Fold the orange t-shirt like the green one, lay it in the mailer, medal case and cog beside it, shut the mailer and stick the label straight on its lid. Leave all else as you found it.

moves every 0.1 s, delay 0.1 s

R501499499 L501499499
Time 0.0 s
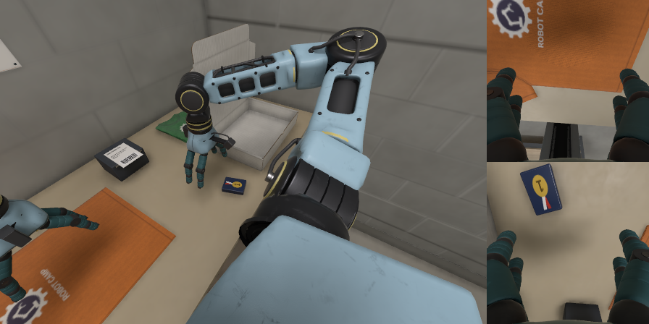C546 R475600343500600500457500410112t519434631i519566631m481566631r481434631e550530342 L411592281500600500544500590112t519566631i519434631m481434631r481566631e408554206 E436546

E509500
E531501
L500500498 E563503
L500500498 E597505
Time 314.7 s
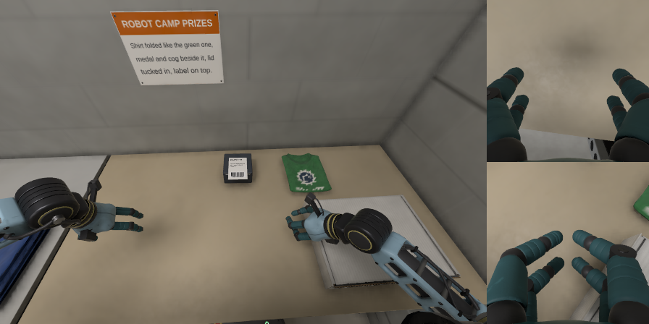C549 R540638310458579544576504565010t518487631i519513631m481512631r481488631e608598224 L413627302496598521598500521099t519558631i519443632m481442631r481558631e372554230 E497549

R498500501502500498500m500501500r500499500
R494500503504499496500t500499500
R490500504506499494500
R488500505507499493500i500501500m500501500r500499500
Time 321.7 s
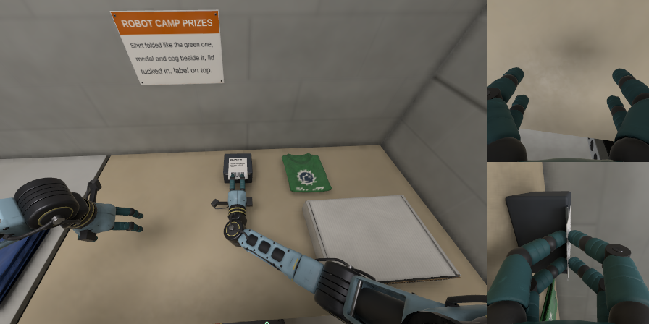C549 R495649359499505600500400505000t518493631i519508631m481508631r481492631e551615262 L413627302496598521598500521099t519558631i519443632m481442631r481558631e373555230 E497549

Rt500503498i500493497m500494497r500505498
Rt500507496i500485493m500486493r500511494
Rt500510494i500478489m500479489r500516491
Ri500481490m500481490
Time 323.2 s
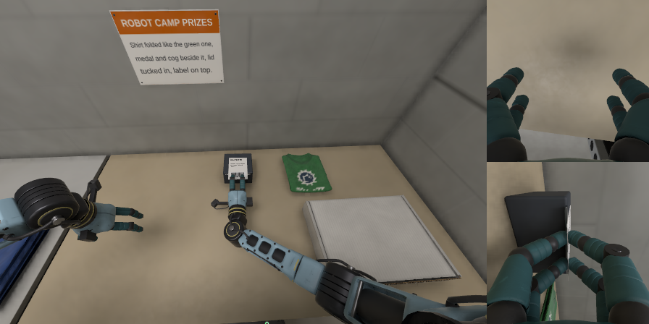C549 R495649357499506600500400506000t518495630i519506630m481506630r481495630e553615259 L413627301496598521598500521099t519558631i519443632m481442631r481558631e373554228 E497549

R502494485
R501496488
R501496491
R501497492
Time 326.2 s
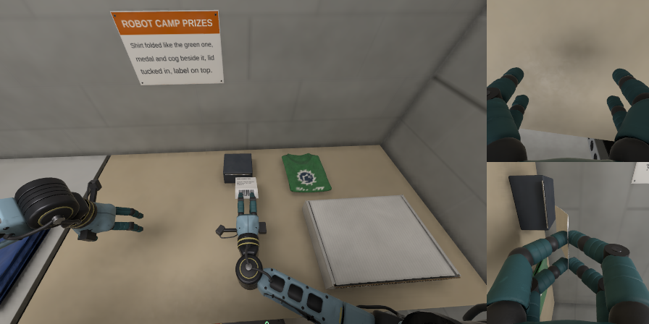C549 R506634327497506600500400506000t518495630i519506630m481506630r481495630e575618239 L413627302496598521598500521099t519558631i519443632m481442631r481558631e373554230 E497549

R555483473
R562484474500500500500
R566485475
R569488476
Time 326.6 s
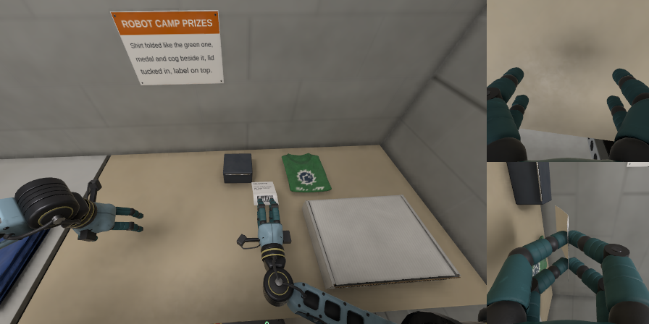C549 R523629319497507600500400507000t518495630i519506630m481506630r481495630e593611232 L413627302496598521598500521099t519558631i519443632m481442631r481558631e372554230 E497549

R569491477500500500500
R568493479500500500500e559445497
R567495481499500500500t500509495i500482490
R566496482499500500500
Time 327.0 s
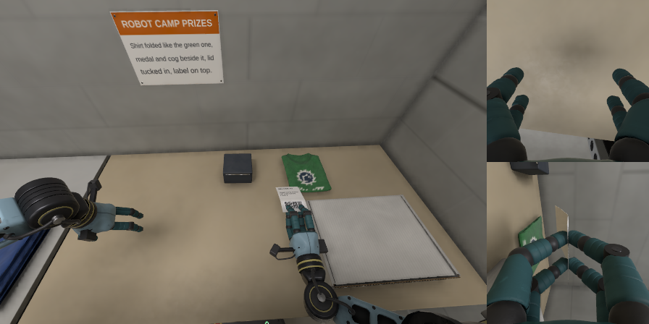C549 R543627313496508600500400508000t518495630i519506630m481506630r481495630e611595230 L413627302496598521598500521099t519558631i519443632m481442631r481558631e372555230 E497549

R565497484498500500500
R565498485498500500500
R563498487498500500500
R561498488
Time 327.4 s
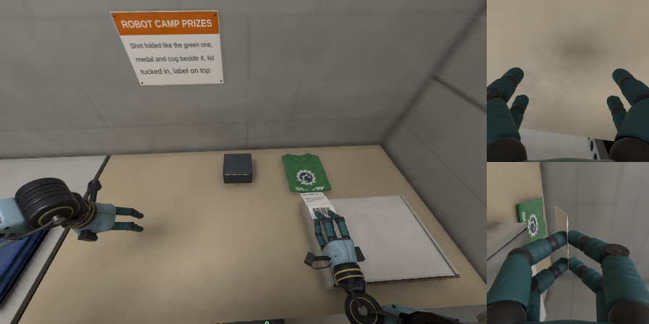C549 R563627308494511599500401511000t518494630i519505630m481506630r481495630e623574234 L413627302496598521598500521099t519558631i519443632m481442631r481558631e372554230 E497549

R558498489499500500500
R556498490499500500500
R552499490498500500500
R548499491
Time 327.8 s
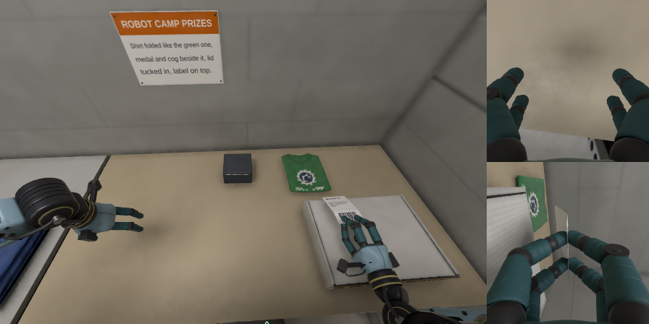C549 R580626304493513599500401513000t518494630i519505630m481506630r481495630e627557242 L413627302496598521598500521099t519558631i519443632m481442631r481558631e372554230 E497549

R544500491498501499500
R541500491498501499500
R537501491498501499500
R534501491498501500500
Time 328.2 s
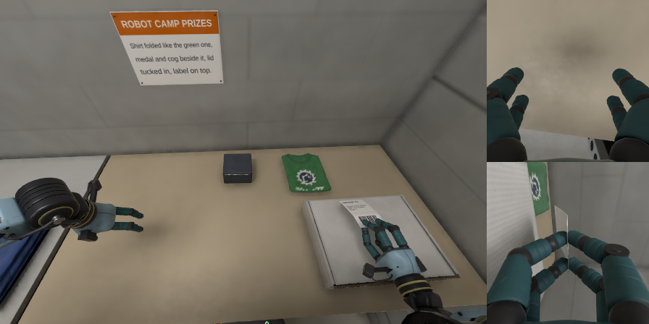C549 R592627301493516599499401516000t518494630i519505630m481506630r481495630e626548247 L413627302496598521598500521099t519558631i519443632m481442631r481558631e372554230 E497549

R531502492498501500500
R528502493
R526502493498500499500
R523502494
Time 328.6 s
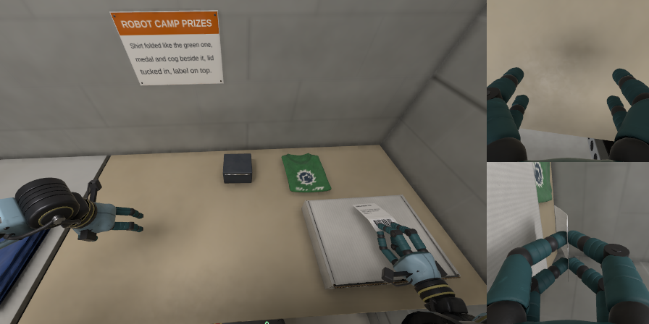C549 R601627299493518598499402518000t518494630i519505630m481506630r481495630e626544249 L413627302496598521598500521099t519558631i519443632m481442631r481558631e372554230 E497549

R517501495
hold
R504500498500501500500
hold
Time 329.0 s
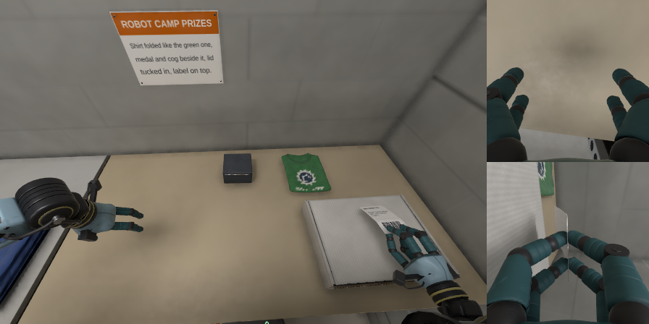C549 R605628298493519598499402519000t518494630i519505630m481506630r481495630e625543250 L413627302496598521598500521099t519558631i519443632m481442631r481558631e372554230 E497549

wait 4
R499500499
hold
Rt501509496
hold
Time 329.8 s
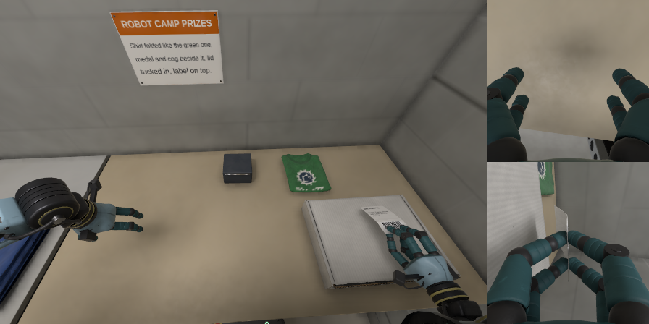C549 R605628298494519598499402519000t518494630i519505630m481506630r481495630e626543250 L413627302496598521598500521099t519558631i519443632m481442631r481558631e372554230 E497549

hold
R499502499499500500500
R499504499498500500500
R499507499497500500500
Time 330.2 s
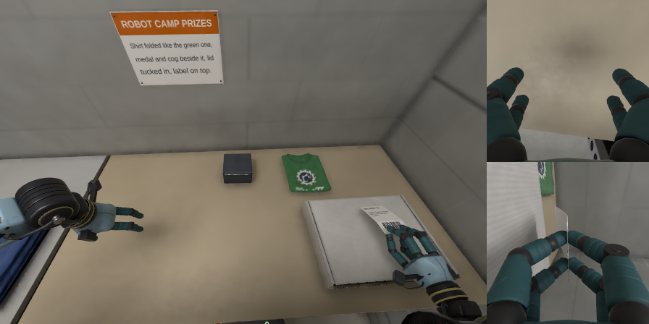C549 R605628298494519598499402519000t519494630i519505630m481506630r481495630e626544250 L413627302496598521598500521099t519558631i519443632m481442631r481558631e372554230 E497549

R500510498496500500500
R500513498495500500500
R500515498495500500500
R500515498494500500500
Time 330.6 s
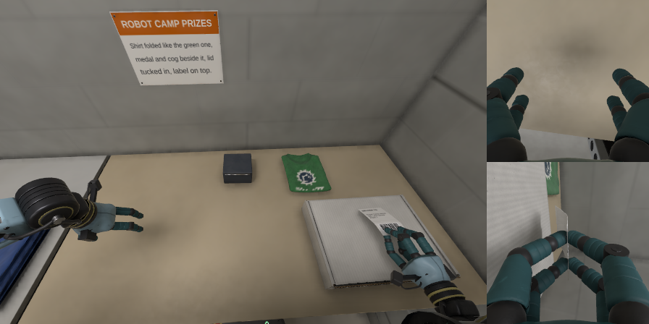C549 R605632298494523597499403523000t519494630i519505630m481506630r481495630e626545249 L413627302496598521598500521099t519558631i519443632m481442631r481558631e372554230 E497549

R500514498495500499500
R500512498495500499500
R499510498496500499500
R499510498495500500500
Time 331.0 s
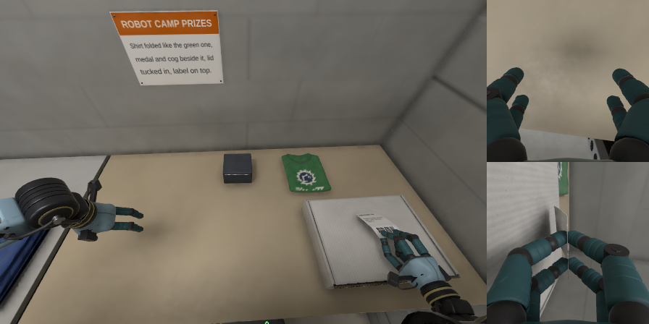C549 R605636298494528596498404528000t519494630i519505630m481506630r481495630e626546248 L413627302496598521598500521099t519558631i519443632m481442631r481558631e372554230 E497549

R500511498494500500500
R500510497493500500500
R500508496492500500500
R500506495492500499500
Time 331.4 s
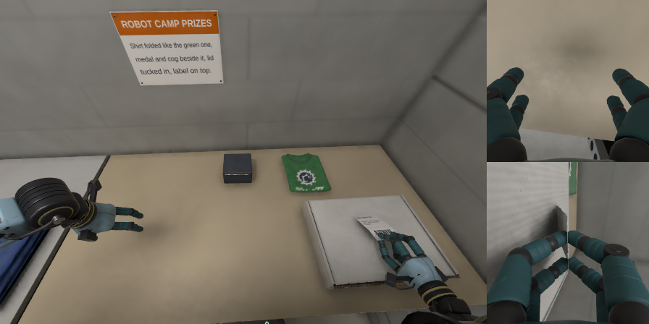C549 R605639297494534594498406534000t519494630i519505630m481506630r481495630e626546248 L413627302496598521598500521099t519558631i519443632m481442631r481558631e372554230 E497549

R500505494492500499500
R500504495492500499500
R500504496491500499500
R500504497491500500500
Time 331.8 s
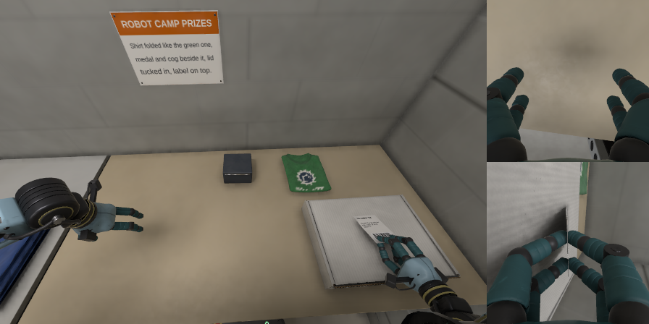C549 R605641296495542591497409542000t519494630i519505630m481506630r481495630e626544250 L413627302496598521598500521099t519558631i519443632m481442631r481558631e372554230 E497549

R500504498491500500500
R500503499491500500500
R500503499492500499500
R500502499492500499500
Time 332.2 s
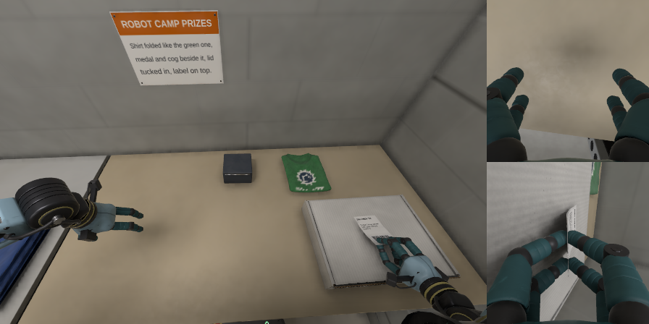C549 R605643295495551586497414551000t519494630i519505630m481506630r481495630e625540252 L413627302496598521598500521099t519558631i519443632m481442631r481558631e372554230 E497549

R500502499492500499500
R500501499491500500500
R499501499492500500500
R500500499494500500500
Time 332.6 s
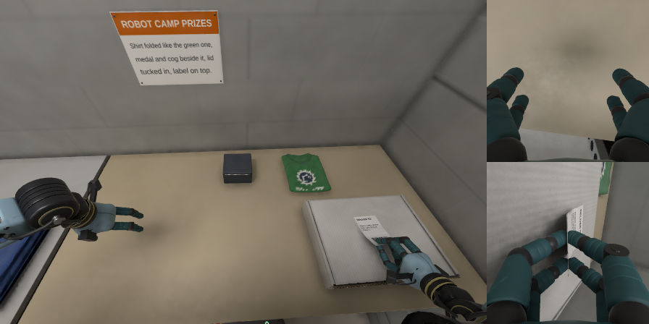C549 R605644295495558581497419558000t519494630i519505630m481506630r481495630e623537254 L413627302495598521598500521099t519558631i519443632m481442631r481558631e372554230 E497549

R500500499
hold
hold
hold
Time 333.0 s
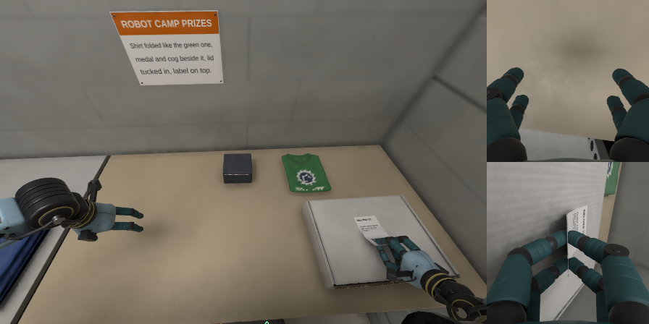C549 R605644295495561579497421561000t519494630i519505630m481506630r481495630e623535255 L413627302496598521598500521099t519558631i519443632m481442631r481558631e372554230 E497549

hold
R499500499
R499500499500501500500
R498500499t499507497i501487493m501487493r501512493
Rt500502499i500495498m500496498r500504498
R499499499500501500500t500499500i500501500m500501500r500499500
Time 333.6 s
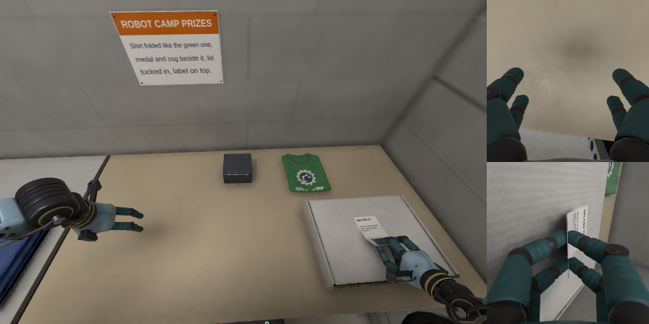C549 R605644295496562579497421561000t519494630i519505630m481506630r481495630e623536255 L413627302496598521598500521099t519558631i519443632m481442631r481558631e372554230 E497549

Rt500498500i500503500m500503500r500498500
Rt500498500m500502500r500498500
hold
Rt500496500i500504500m500503500r500496500
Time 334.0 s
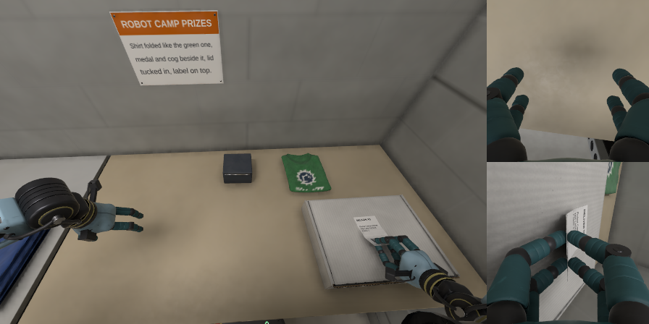C549 R605644295496562579498421562000t519492630i519508630m481508630r481492630e623536255 L413627302496598521598500521099t519558631i519443632m481442631r481558631e372554230 E497549

Rt500496500i500503500m500503500r500496500
R500499498t500496500r500496500
Rr500497500
hold
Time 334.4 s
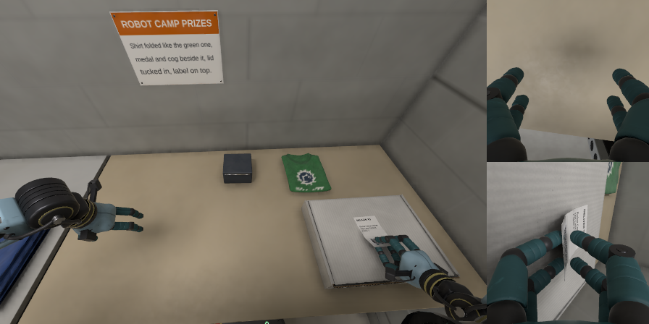C549 R605644295496562579498421562007t519488630i519511630m481511630r481488630e623535255 L413627302496598521598500521099t519558631i519443632m481442631r481558631e372554230 E497549

R500499497
R500499495t500498500i500502500m500502500r500498500
R500499493499500500500i500503500r500498500
R500500492t500497501i500503501m500502501r500497501
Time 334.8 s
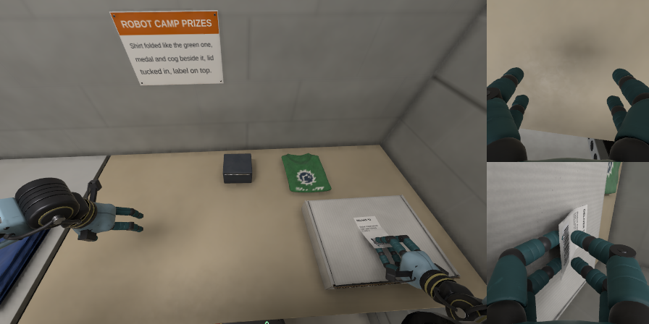C549 R605644294496562579498421562009t519486630i519512630m481512630r481486630e623535255 L413627302496598521598500521099t519558631i519443632m481442631r481558631e372554230 E497549

R500500490498500500500m500502501
R500499489497500500500t500500501i500497499m500497499r500502499
R500499488496500499500t500505498i500492497m500492497r500508497
R500498488496500499500t500506497i500490496m500490496r500510496
